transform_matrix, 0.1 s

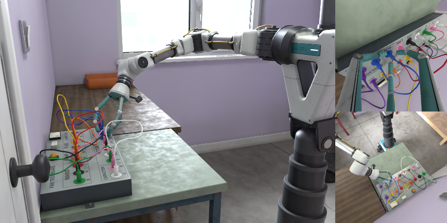R 654 -356 80, 46 48 -75, 54 52 67, 35, tips 0 -21 200, 23 11 200, -22 11 201. Base. Camera 768 720 474, -31 -91 -29, -95 32 -1
matrix: -0.705 0.540 0.460 0.654 0.709 0.515 0.481 -0.356 0.023 0.665 -0.746 0.080; gripper: 0.035; thumb: 0.000 -0.021 0.200; index: 0.023 0.011 0.200; middle: -0.022 0.011 0.201
base: 0.000 0.000 0.000

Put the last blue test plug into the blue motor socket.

matrix: -0.704 0.541 0.460 0.650 0.710 0.515 0.480 -0.359 0.023 0.664 -0.747 0.094; thumb: 0.000 -0.022 0.200; index: 0.019 0.011 0.199; middle: -0.025 0.010 0.201
